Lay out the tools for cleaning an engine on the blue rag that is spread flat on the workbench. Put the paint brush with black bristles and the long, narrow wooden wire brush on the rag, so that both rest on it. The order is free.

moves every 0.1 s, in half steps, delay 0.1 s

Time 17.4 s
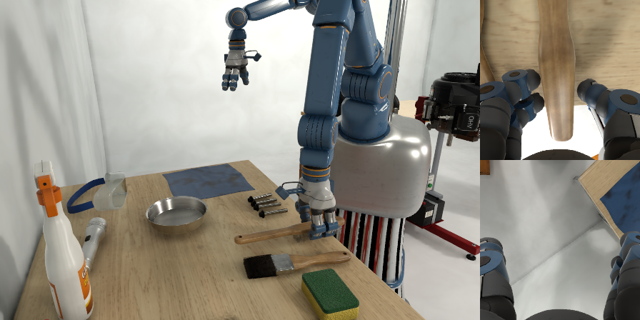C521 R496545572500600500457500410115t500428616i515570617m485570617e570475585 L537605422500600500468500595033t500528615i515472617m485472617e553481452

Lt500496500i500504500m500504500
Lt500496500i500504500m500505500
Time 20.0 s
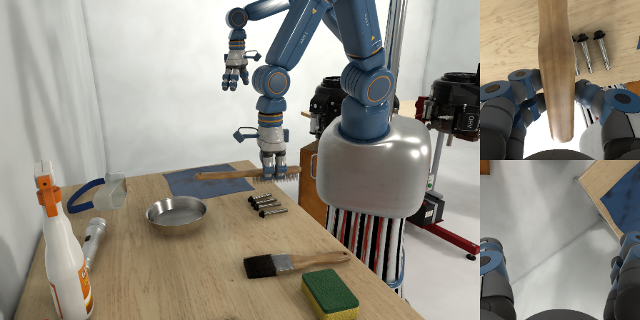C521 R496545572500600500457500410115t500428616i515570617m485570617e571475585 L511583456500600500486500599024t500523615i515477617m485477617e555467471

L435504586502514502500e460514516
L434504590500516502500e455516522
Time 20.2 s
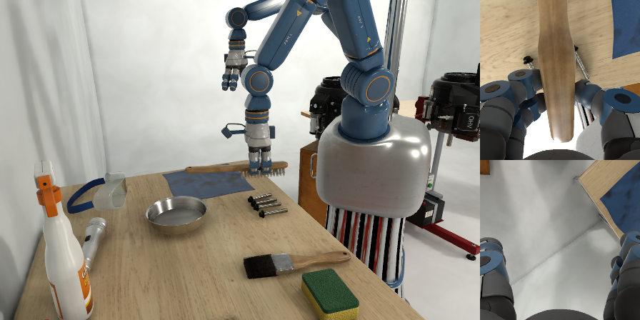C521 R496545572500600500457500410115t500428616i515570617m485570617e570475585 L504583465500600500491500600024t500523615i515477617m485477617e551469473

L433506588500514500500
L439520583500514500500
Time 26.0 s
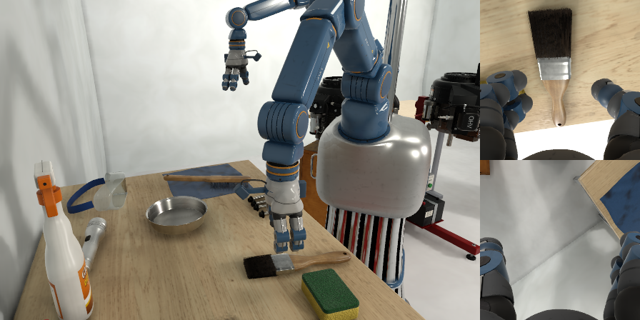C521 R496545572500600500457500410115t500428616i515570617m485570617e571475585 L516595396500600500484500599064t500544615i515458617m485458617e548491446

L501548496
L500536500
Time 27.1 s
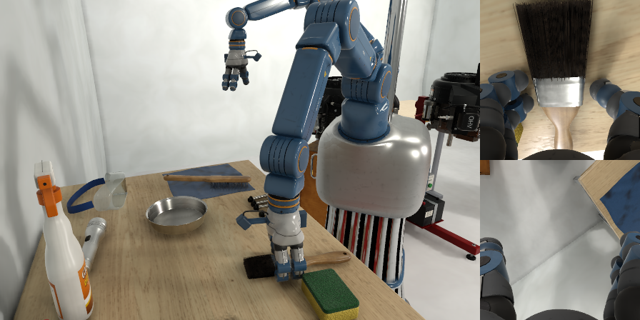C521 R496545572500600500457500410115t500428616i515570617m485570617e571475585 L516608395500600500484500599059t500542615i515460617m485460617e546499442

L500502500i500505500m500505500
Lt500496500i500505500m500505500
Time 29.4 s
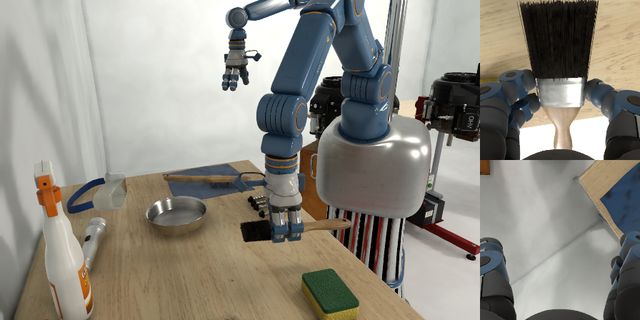C521 R496545572500600500457500410115t500428616i515570617m485570617e571475585 L514589400500600500485500599045t500535615i515468617m485467617e550486449

L462468578500504500500
L456474591500504500500
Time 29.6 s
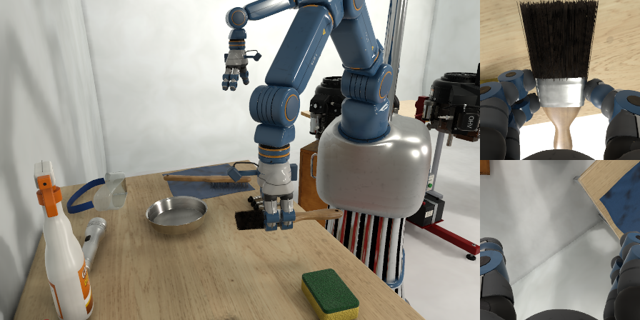C521 R496545572500600500457500410115t500428616i515570617m485570617e571475585 L510585408500600500486500599045t500535615i515468617m485467617e550482453

L451482596500506500500
L451488598
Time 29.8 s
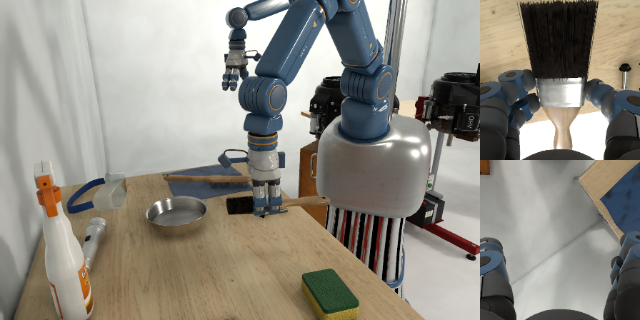C521 R496545572500600500457500410115t500428616i515570617m485570617e571475585 L506584416500600500488500599045t500535615i515468617m485467617e549480456

L451494598502504500500
L451500600502506500500
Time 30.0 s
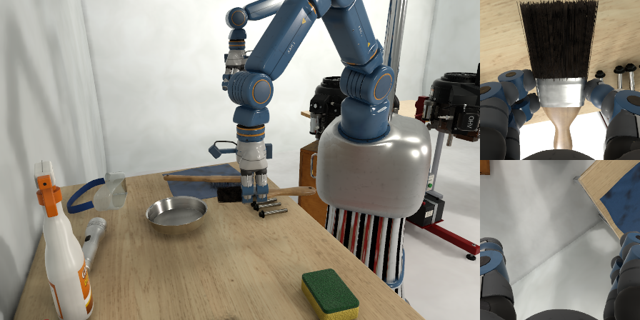C521 R496545572500600500457500410115t500428616i515570617m485570617e571475585 L499583430500600500490500599045t500535615i515468617m485467617e547477462

L451502598500506500500
L453502597500504500500
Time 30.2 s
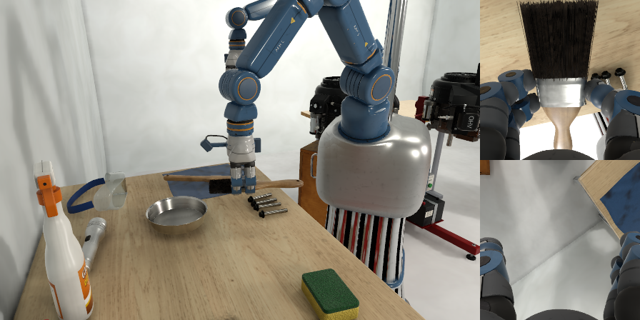C521 R496545572500600500457500410115t500428616i515570617m485570617e571475585 L495583438500600500492500600045t500535615i515468617m485467617e546476463

L453502599500504500500
L451500600500506500500
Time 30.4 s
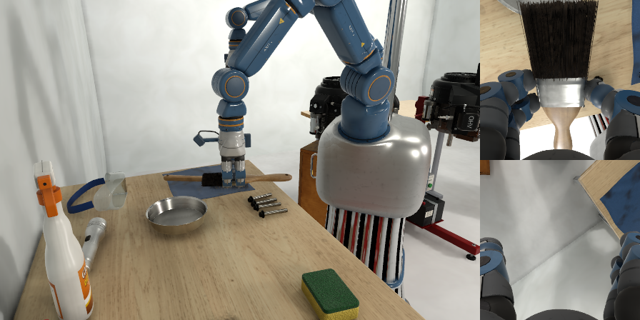C521 R496545572500600500457500410115t500428616i515570617m485570617e571475585 L489583451500600500494500600045t500535615i515468617m485467617e542476469

L451500598
L451502598502504500500e472512528
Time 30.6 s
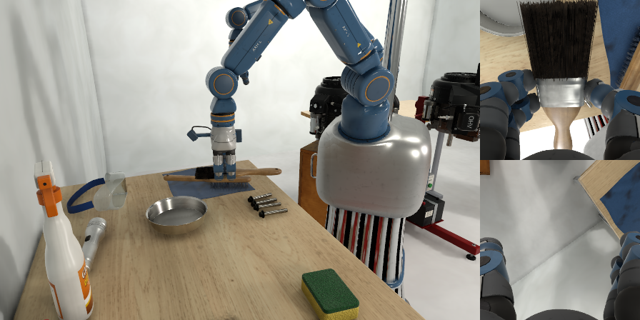C521 R496545572500600500457500410115t500428616i515570617m485570617e571475585 L483583462500600500495500600045t500535615i515468617m485467617e539476473

L451502598502506500500e468516529
L453502597500506500500e466516535
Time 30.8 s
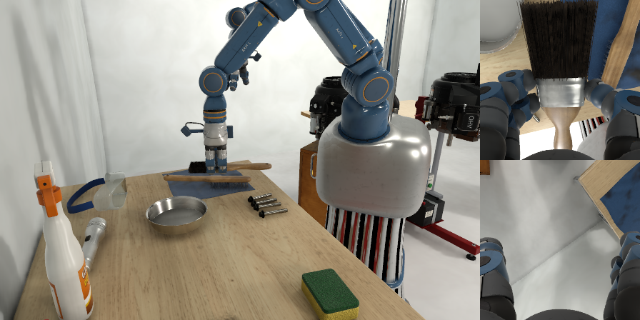C521 R496545572500600500457500410115t500428616i515570617m485570617e571475585 L478584473500600500498500600045t500535615i515468617m485467617e536478476

L451500600500504502500
L451502600500504500500
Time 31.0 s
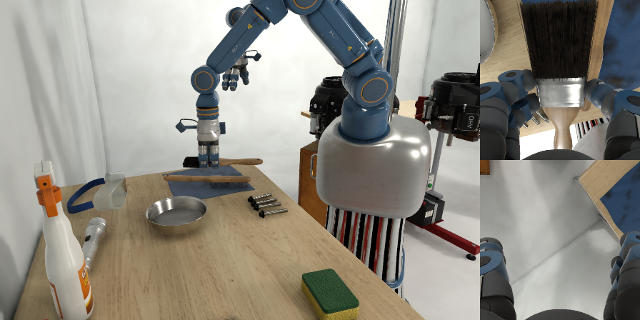C521 R496545572500600500457500410115t500428616i515570617m485570617e571475585 L473584484500600500499500600045t500535615i515468617m485467617e532480480

L451504598500506500500
L453512595
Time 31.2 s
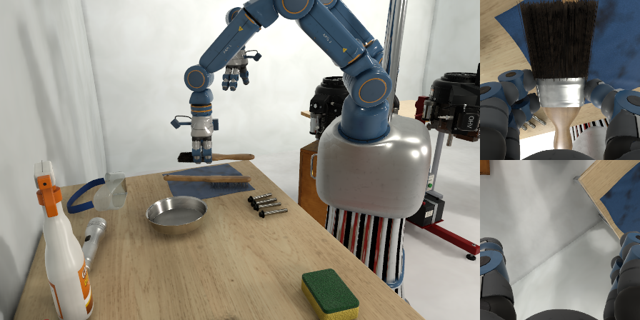C521 R496545572500600500457500410115t500428616i515570617m485570617e571475585 L469584492500600500501500600045t500535615i515468617m485467617e530481483

L457528587500504502500
L464546576500506500500
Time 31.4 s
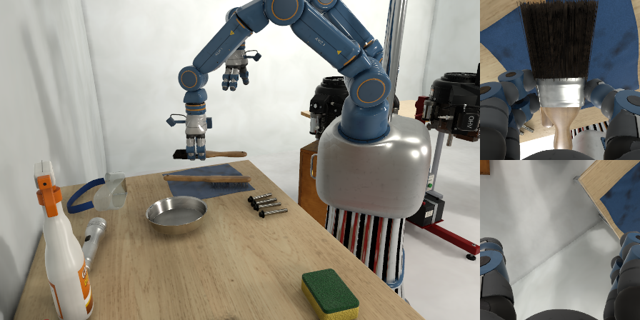C521 R496545572500600500457500410115t500428616i515570617m485570617e571475585 L463586502500600500502500600045t500535615i515468617m485467617e525484489

L473562554
L484568532
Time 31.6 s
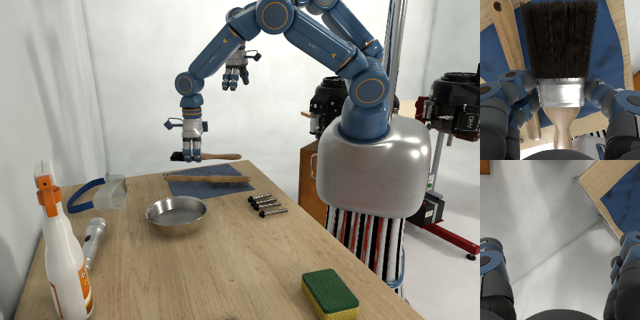C521 R496545572500600500457500410115t500428616i515570617m485570617e571475585 L459594511501600500504500600045t500535615i515468617m485467617e518493496

L494562513
L499550504
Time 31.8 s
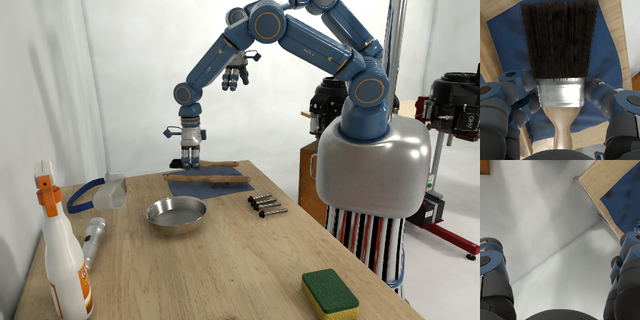C521 R496545572500600500457500410115t500428616i515570617m485570617e571475585 L458601513501600500504500600045t500535615i515468617m485467617e515497498

L500538500
L502526500
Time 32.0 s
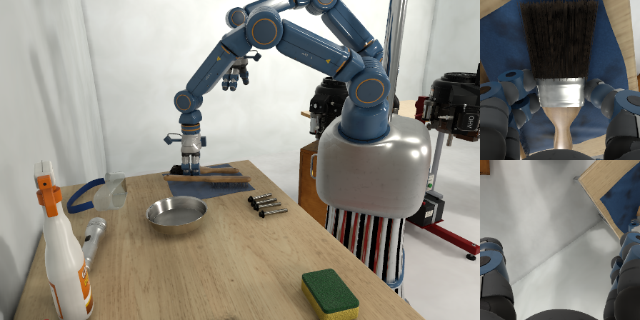C521 R496545572500600500457500410115t500428616i515570617m485570617e571475585 L458606513500600500504500600045t500535615i515468617m485467617e514500498

L502512498
hold
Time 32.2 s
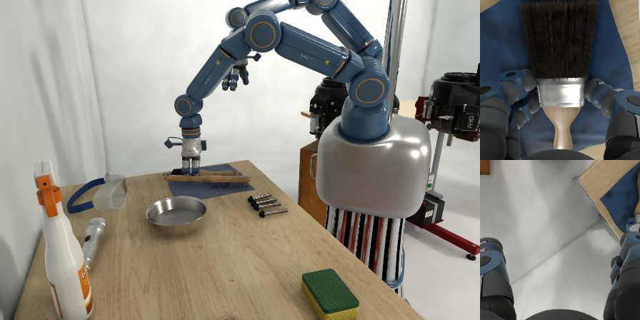C521 R496545572500600500457500410115t500428616i515570617m485570617e571475585 L458608513500600500504500600045t500535615i515468617m485467617e513501498

hold
L500498500
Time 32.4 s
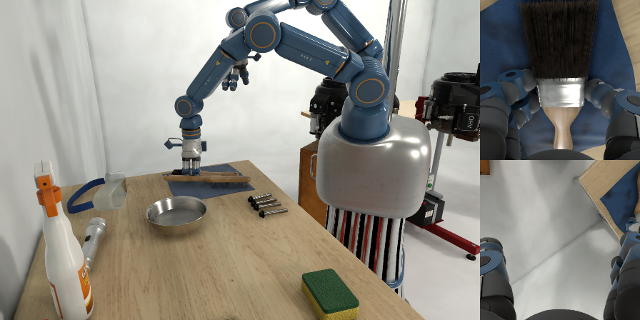C521 R496545572500600500457500410115t500428616i515570617m485570617e571475585 L458608513500600500504500600045t500535615i515468617m485467617e513501498

L500500500500502500500t500489496i500509497m500509497
Lt500496499i500503499m500503499
Lt500501500i500499500m500499500
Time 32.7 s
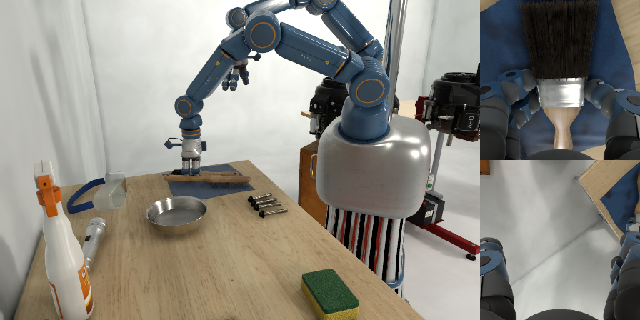C521 R496545572500600500457500410115t500428616i515570617m485570617e571475585 L458608513500600500505500600045t500536615i515468617m485467617e513501498

Lt500501500i500499500m500499500
Lt500502500i500498500m500498500
Lt500502500i500498500m500498500
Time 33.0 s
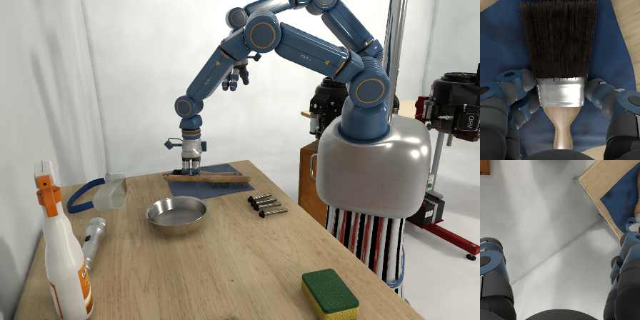C521 R496545572500600500457500410115t500428616i515570617m485570617e571475585 L458608513500600500505500600050t500538615i515466617m485465617e513501498

Lt500505500i500494500m500494500
Lt500505500i500494500
Lt500503500
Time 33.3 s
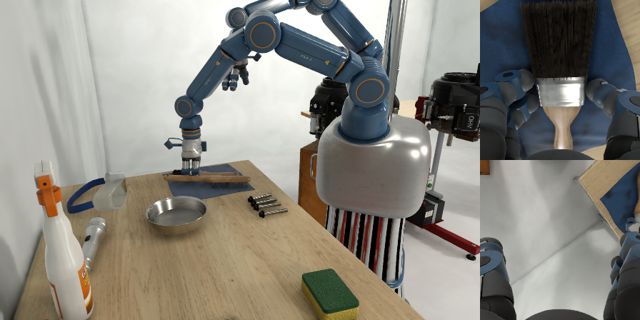C521 R496545572500600500457500410115t500428616i515570617m485570617e571475585 L458608513500600500505500600054t500540615i515464617m485463617e513501498

hold
L500494500
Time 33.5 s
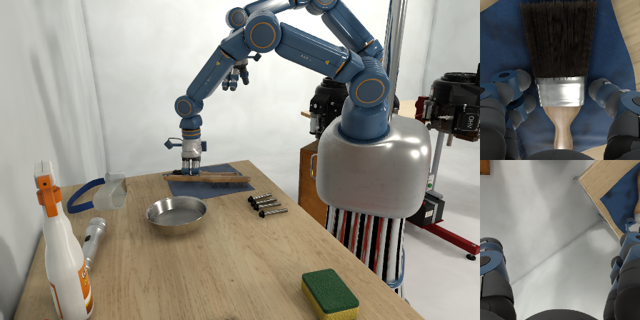C521 R496545572500600500457500410115t500428616i515570617m485570617e571475585 L458608513500600500505500600059t500542615i515461617m485460617e513501498

L500474500
L502448500
